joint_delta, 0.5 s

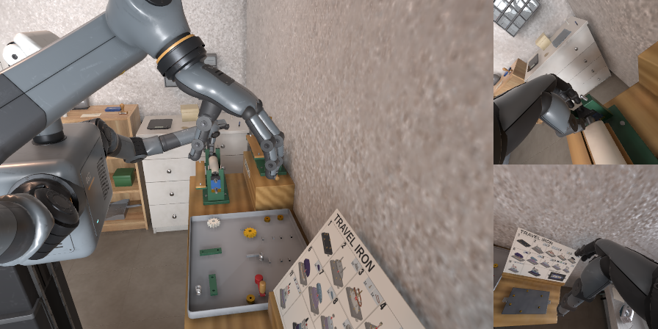R joints 39 122 10 120 110 -97 62, 413 -330 589, 0 0 -100, 91 -42 0, 96, tips 17 -13 122, 29 106 123, 6 107 125, -18 107 121. L joints 13 55 6 76 20 -91 72, 484 690 156, -3 -6 -100, -6 -100 7, 32, tips 17 -21 123, 26 -69 125, 6 -71 124, -14 -65 120. Torso joints 756. Base. Camera 339 -730 775, 20 88 -44, 97 -22 1

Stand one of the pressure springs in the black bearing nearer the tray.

R497502502499501502500500t500500500r500500500 L525541518530529434481499t500499501i500498500m500500500r499494500 B500500500
